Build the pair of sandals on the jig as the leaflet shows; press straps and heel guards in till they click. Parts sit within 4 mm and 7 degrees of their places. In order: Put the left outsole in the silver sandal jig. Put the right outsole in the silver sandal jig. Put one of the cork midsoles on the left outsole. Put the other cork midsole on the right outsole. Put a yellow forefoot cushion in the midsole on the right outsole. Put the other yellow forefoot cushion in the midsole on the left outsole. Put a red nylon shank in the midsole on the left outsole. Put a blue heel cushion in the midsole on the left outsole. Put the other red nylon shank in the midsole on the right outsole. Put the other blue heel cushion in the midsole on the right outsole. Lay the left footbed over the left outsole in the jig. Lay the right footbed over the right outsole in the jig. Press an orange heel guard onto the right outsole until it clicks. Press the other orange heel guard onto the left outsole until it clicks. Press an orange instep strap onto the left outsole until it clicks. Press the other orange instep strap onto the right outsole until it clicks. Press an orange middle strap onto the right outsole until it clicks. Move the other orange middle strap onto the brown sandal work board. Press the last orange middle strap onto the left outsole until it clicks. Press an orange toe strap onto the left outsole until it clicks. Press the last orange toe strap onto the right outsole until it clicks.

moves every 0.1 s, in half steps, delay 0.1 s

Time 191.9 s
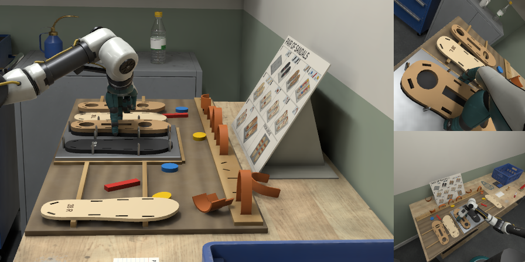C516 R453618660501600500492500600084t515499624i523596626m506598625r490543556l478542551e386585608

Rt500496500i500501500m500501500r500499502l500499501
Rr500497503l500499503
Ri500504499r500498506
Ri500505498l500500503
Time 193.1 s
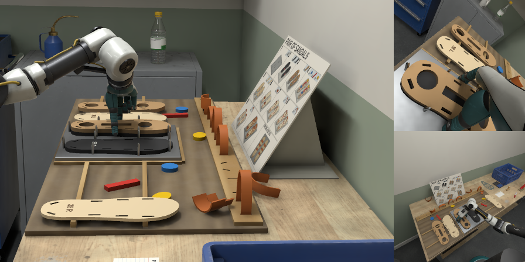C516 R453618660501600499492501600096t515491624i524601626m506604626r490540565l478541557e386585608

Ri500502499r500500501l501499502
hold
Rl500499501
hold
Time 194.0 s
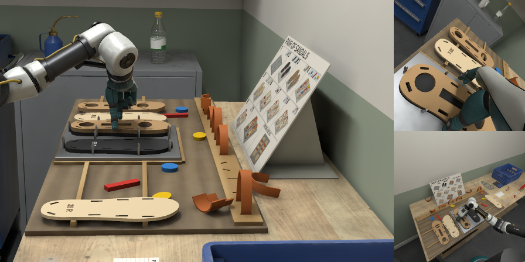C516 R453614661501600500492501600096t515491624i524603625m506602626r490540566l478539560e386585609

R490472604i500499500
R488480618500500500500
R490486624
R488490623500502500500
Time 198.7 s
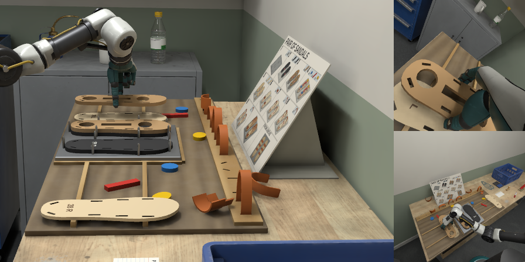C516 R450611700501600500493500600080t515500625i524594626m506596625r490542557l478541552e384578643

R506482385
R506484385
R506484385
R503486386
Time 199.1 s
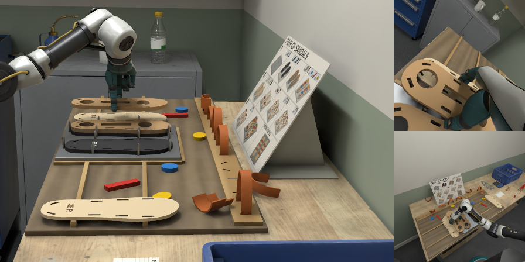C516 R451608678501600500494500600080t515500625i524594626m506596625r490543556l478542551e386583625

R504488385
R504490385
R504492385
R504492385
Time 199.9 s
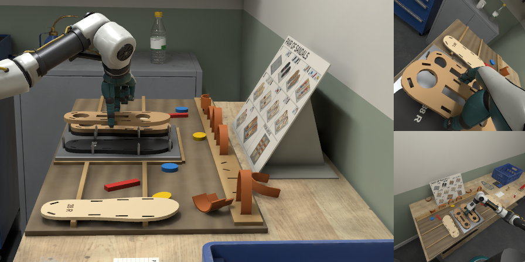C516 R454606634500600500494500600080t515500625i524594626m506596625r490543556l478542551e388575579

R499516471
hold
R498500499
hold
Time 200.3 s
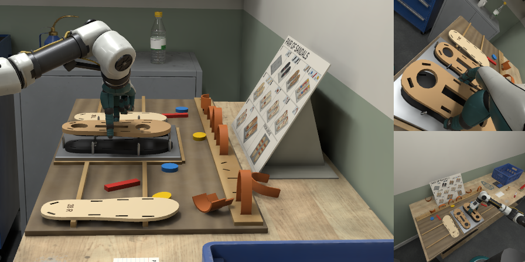C516 R455610626500600500494500600080t515500625i524594626m506596625r490543556l478542551e387572572

hold
R503508499
R506522501501498498500
R506530501
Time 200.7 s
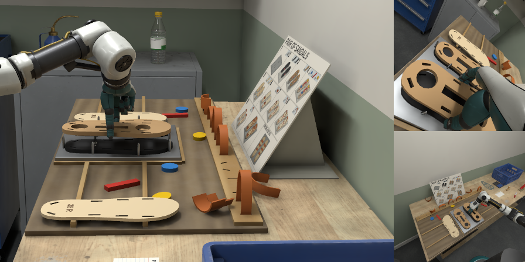C516 R455610626500600500494500600080t515500625i524594626m506596625r490543556l478542551e387572572

R502528501
R499524502499500497500
R497520501t500521500i500489501m499488500
R497512501t500507500i500496500m500496500
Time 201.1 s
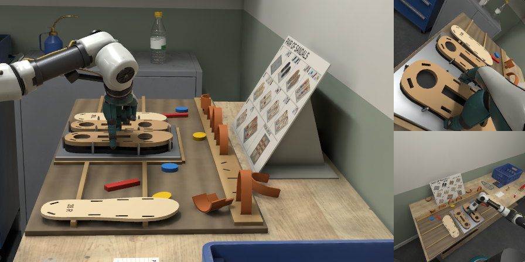C516 R456616626501600500493500600079t515501625i524594626m506596625r490543556l478542551e386574575

Rt500499500i500501500m500501500
Rt500497500i500503500m500503500
Rt500497500i500504500m500504500
R497498501
Rt500498500i500503500r500499502l500499501
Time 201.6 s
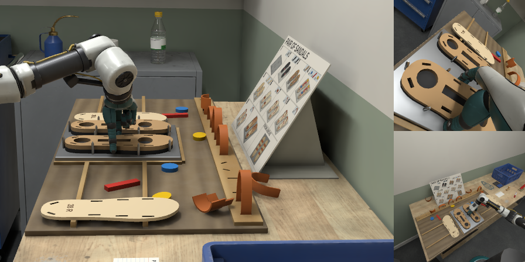C516 R456618626502600500493500600087t515497625i524598626m506600625r490543556l478542551e386575575

Rt500498500r500497503l501498505
Rt500498500i500502500r500498506l500499503
Rt500498500r500499504l501499506
Rl500499504
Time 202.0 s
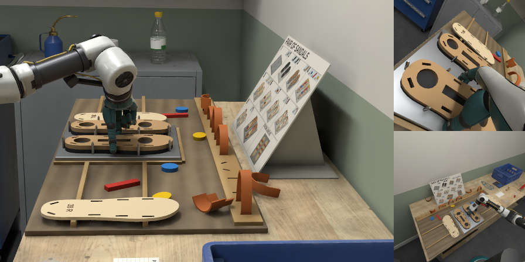C516 R456618626502600500493500600092t515494625i524601625m506601625r490540560l478540555e386575575

Rr500500502
Rr500500502
Rr500500502l501500501
R497484501r500500502l501500501
R497462501r500500502
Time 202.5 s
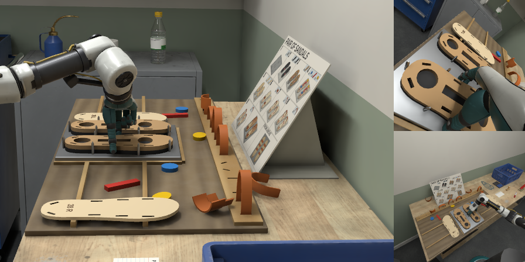C516 R456618626502600500493500600093t515493625i524601625m506601625r490540564l479539559e386575575

R497444501r500500502
R497438501
R497450501
hold
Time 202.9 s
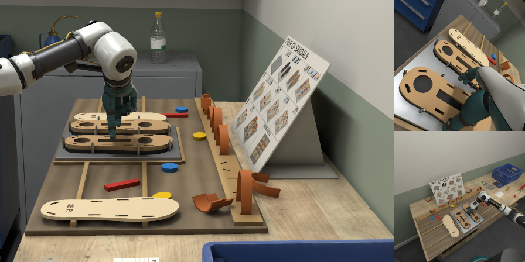C516 R456609626502600500493500600093t515493625i524601625m506601625r490540566l479539559e387572573

R499490502
hold
hold
hold
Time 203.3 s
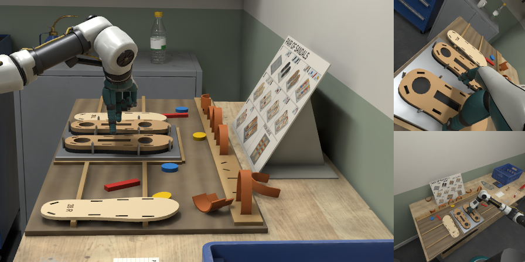C516 R456607626502600500493500600093t515493625i524601625m506601625r490540566l479539559e388571572

Rt500499500i499501500m500494500
Rt500498499i496502499m499472493
R497496501t500496499i493504499m499449472
Rt500496499i493504499m500453457
Ri495503499m502473461
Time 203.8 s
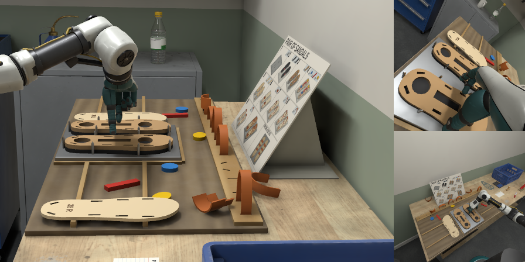C516 R456607626502600500493500600077t515490624i519604624m504559609r490540566l479539559e388571572

hold
Rm500498493
Rm500499495
R498496499500502500500t500505501i500495501
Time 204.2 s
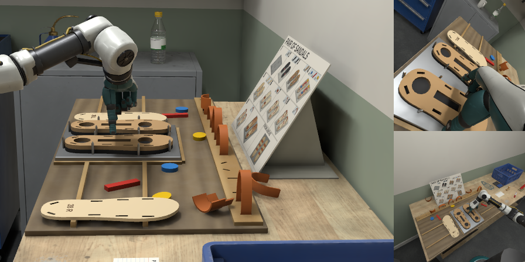C516 R456607626502600500493500600072t515488623i515606624m506544578r490540566l479539559e388571572

R502498492500510500500t500511502i500489502m500500497
R507498481500520500500t500514501i500487501
R513498468500532500500t500512500i500487500
R515498460500538500500t500510500i500488500
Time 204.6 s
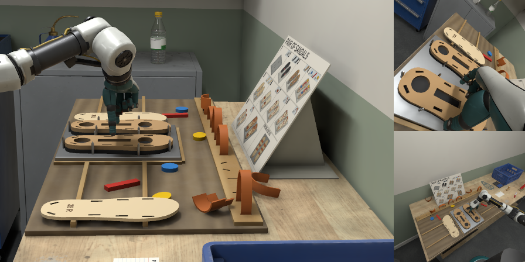C516 R457607623501600500501500600053t515500625i515593625m506543575r490540566l479539559e387570570

R515498459500542500500t500511500i500488500
R515500459501542498500t500513500i500488500
R517500459501542498500t500511500i500495500
R517500459500542500500t500502500i500495500
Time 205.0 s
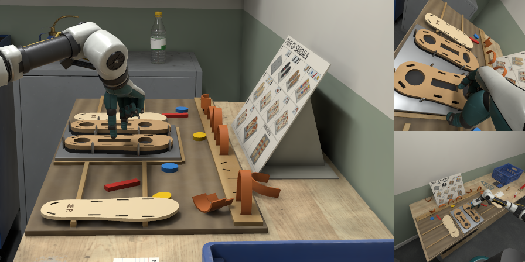C516 R461608615501600500528500596032t515514625i515578625m506544575r490540566l479539559e384563560

R517498459500542500500t500502500i500498500
R517500459500544500500t500500499
R517500459500544500500t501511498i501489498m500500498r500500499l500500499
R517500459500542500500t500504499i500495499m500500499r499500500l500499500
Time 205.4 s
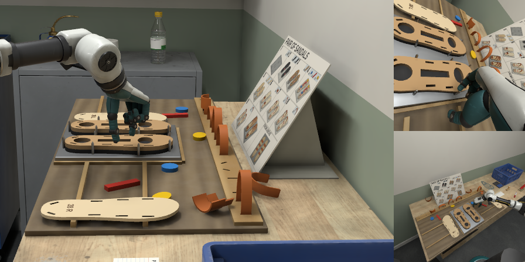C516 R465608607501600500554500584027t515517624i515575625m506543574r490540566l479539559e381556552

R517500459500542500500t501513498i501488498m500500497r500500498l500500498
R517500459501542498500t499496501i499506501m500500501r500500501l500500501
R517500459500542500500
R517498459500542500500
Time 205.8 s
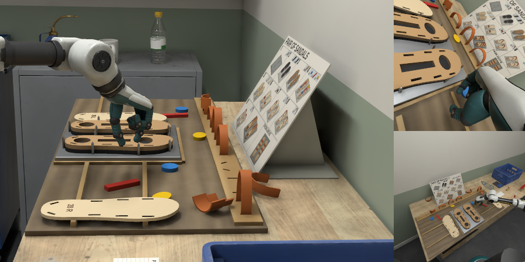C516 R468609599501600500575499566017t515524624i516570625m506543573r490540565l479539559e380549547

R517500459500542500500
R515500459498542499500
R515500459498542499500
R515500459500542500500
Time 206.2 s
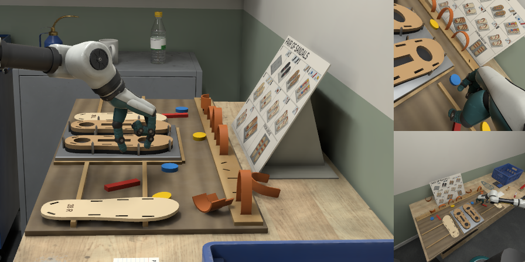C516 R472609591500600500591500542025t515519624i515575625m506543574r490540566l478539560e379545545

R516500461500542500500
R517498459500544500500
R517498459500542500500
R517500459500542500500
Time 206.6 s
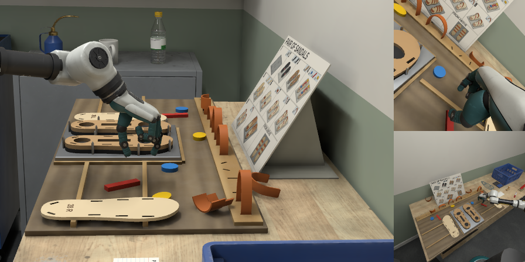C516 R476610583500600500599500515025t515519624i515575625m506543574r490540566l478539560e378549546

R515500459500542500500
R515500460498542499500
R516498461498542499500
R516500461500542500500
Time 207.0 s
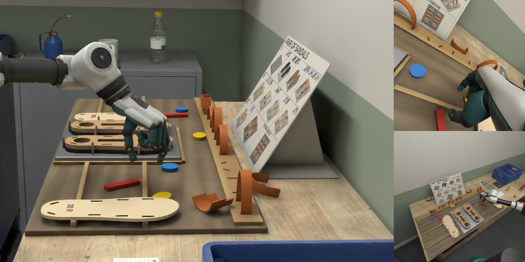C516 R479610575500600500599500487025t515519624i515575625m506543574r490540566l478539560e378555549

R517500459500542500500
R515500459497542501500
R517500459497542501500
R516498461500542500500
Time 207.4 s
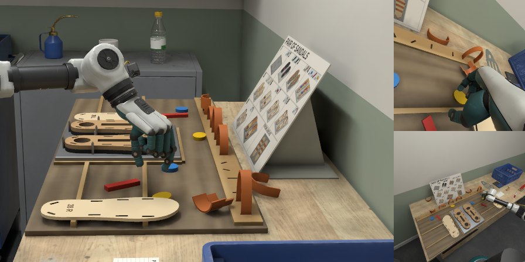C516 R483611567500600500592500460025t515519624i515575625m506543574r490540566l478539560e380563556

R517500459500542500500
R516498461498540499500
R513500468498534499500
R509498477498524499500
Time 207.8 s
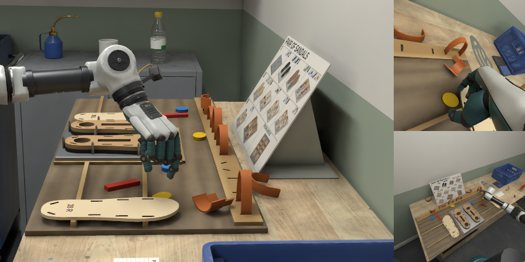C516 R487611559500600501578501437025t515519624i515575625m506543574r490540566l478539560e386567565

R503498488500514500500
hold
hold
hold
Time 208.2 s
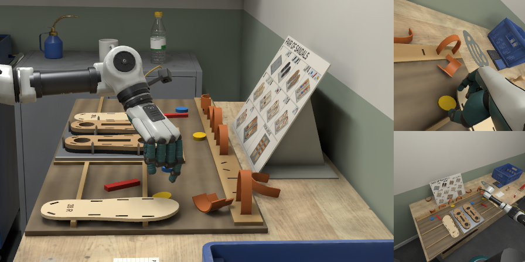C516 R488612557500600501572501430025t515519624i515575625m506543574r490540566l478539560e388568570

R497516501498496499500
R498536504496494498500
R498548504
R500542504
R499532502
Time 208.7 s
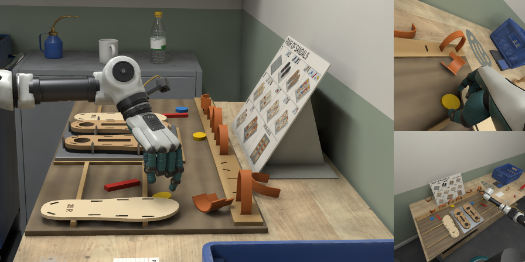C516 R488618557500600499574500432025t515519624i515575625m506543574r490540566l478539560e388571572

R497526501500498500500
R497512501
hold
hold
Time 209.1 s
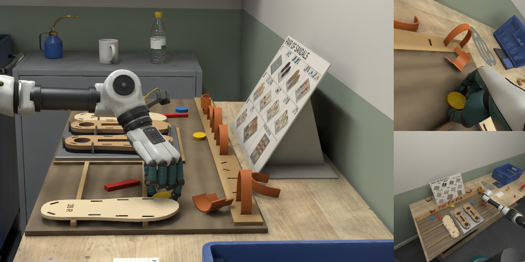C516 R489623557500600499574500433026t514519624i515575625m506543574r490540566l478539560e388572574

Rt501507500i500495500
Rt501503500i500499500
Rt501508499i500494499m500500499r500500499l500500499
Rt501513498i501489498m500500497r500500497l501500497
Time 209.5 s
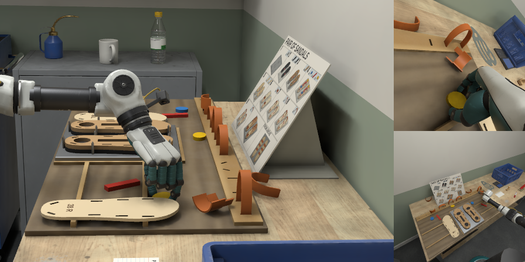C516 R488623557500600500574500433022t515521624i515573625m506543574r490540566l478539560e388572574

Rt502516497i502486497
R497498501m500500497r500500497
Rt501514497i501488498m500500497r500500497l501500497
Rm500500497
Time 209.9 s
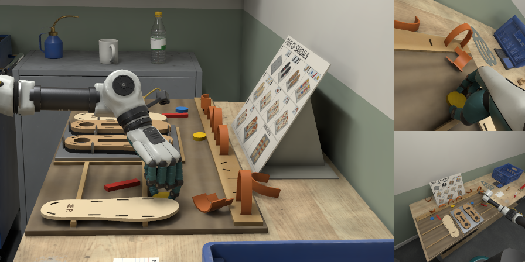C516 R488623557500600500574500433016t515525624i516569625m506543570r490540563l479539557e388572574

Rt501514497m500500497r500500497
Rt501515497i501488497m500500497r500500497l500500498
hold
Rm500500497r500501497l500501498
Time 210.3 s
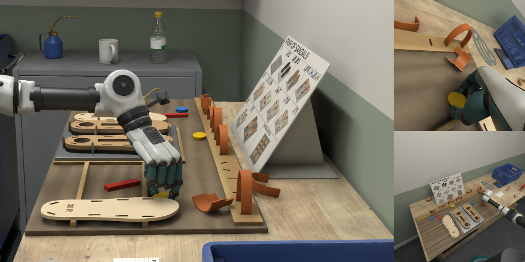C516 R489623557500600500574500433016t515525624i515568625m506543567r490540559l479539554e388572574

R497488501
R496472503
R496458518498498499500t501512497i502490497m500501498r499501499l500501499
R490454544500492500500t500507498i501494498
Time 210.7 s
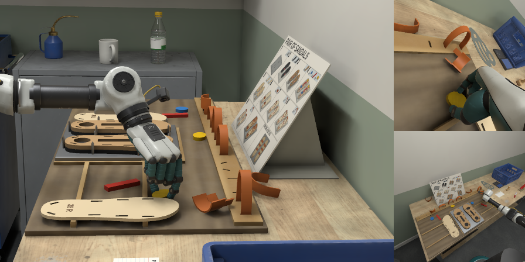C516 R489621557500600499574500433015t515526624i515569625m506543564r490541557l479540552e388572573

R485458573500484500500t500505499i501495499m500501500r499502499
R482462593500480500500r500501500
R480470608500478500500t500507499i501493499
R480472612500476500500t500509498i501491498
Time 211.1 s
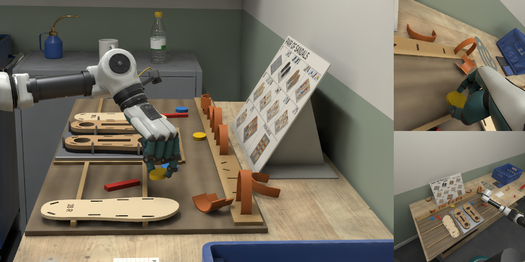C516 R486614571501600499581499441017t515525624i515570625m506545564r490542557l478541551e386573572

R479478614502476501500t501511498i502490498
R480480612502476501500t501512497i502488497m500500499r500501499l500501500
R481482613502476501500t501507499i501493499
R481484613500476500500t500505499i500494499m501500500
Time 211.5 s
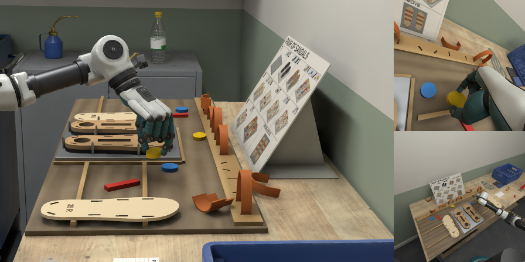C516 R482610593501600500589499454016t515526624i516569625m506545563r490543556l478542551e384579578

R480488612500476500500m500500501r500500501l500499501
R479490614500476500500m500500502
R481496609500476500500t501506499r500499501
R482502602502478501500
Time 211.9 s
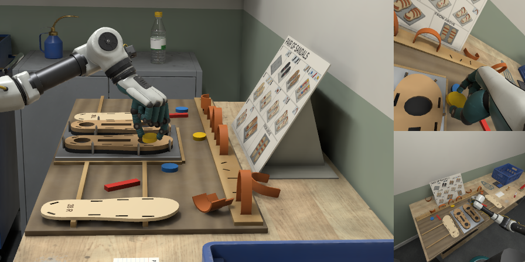C516 R478608614501600499595499469017t515525624i515570625m507545564r490543557l478541552e383585592

R485510582502482501500
R488518554502488501500
R493518528500494500500
hold
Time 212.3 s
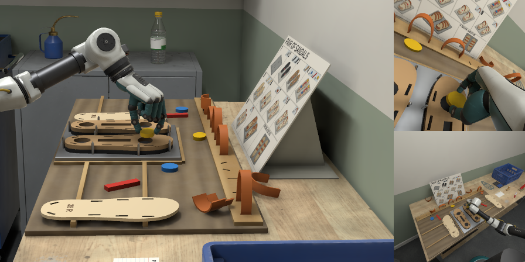C516 R476611628500600500598500479017t515525625i515570625m507545565r490542557l478541552e381589605

R496500503
R497496501
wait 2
R494498499500496500500
R493502497500492500500
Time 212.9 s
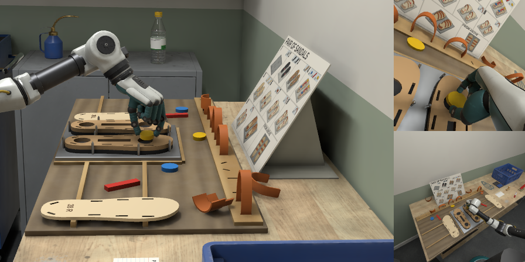C516 R476612629500600500598500480017t515525625i515570625m507545565r490542557l478541552e380589606

R493508497
R495512497500496500500t500505499i501495499
Rt500502500i500498500
Rt500499500i500501500
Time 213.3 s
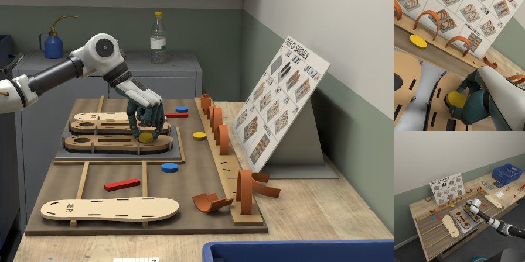C516 R475614628500600500599500483017t515525625i515570625m507545565r490542557l478541552e379590604

Rt500497500i500503500
Rt500495500i500505500
hold
Rt500496500
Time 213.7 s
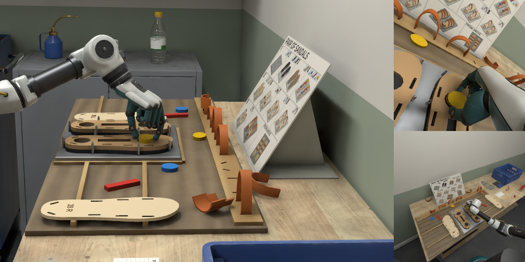C516 R475614628500600500599500484022t515522624i515573625m507545565r490542557l478541552e379590604

Rt500496500i500503500
hold
Rt500497500
hold
hold
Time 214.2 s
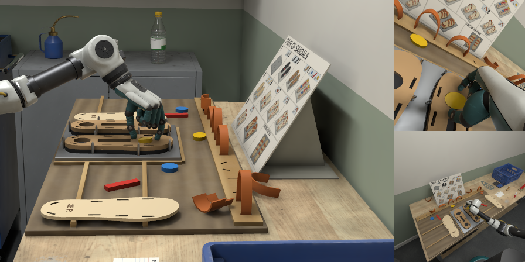C516 R475614628500600500599500484027t515518624i515576625m507545565r490542557l478541552e379590604

R500486500501494498500
R504474500501486498500t501500500
R510470498498476499500i500499500m500500502r500499502l500500501
R514478498498468499500t500501500m500499505r500499504l501498503
R516488499500462500500m500500506
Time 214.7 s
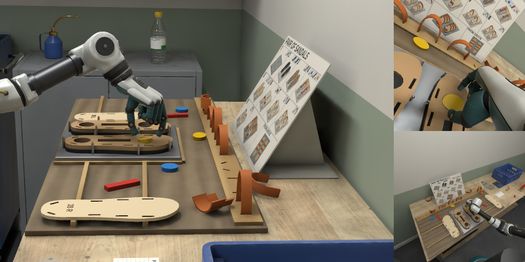C516 R476611628500600500600500492028t515518624i515576625m507545565r490542558l478541552e380589601

R517494497500460500500i500499500m500500506l501498503
R517498497500460500500m500500504r500500502l501499503
R517502497501460498500m500499503r500500502l500500502
R514502498501466498500r500500502l500500502
